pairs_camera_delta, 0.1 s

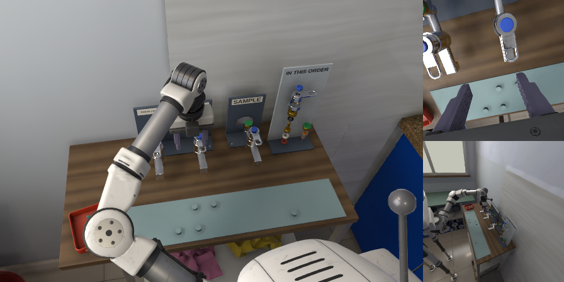R -55 6 964, -2 64 77, 98 -12 13, 60. Base. Camera 924, 3 -64 -76

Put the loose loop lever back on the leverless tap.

position x=-12 y=+26 z=-33 rotation rx=-0.3 ry=+0.0 rz=-0.1 | base forward=+0 left=+0 turn_left=+0.0
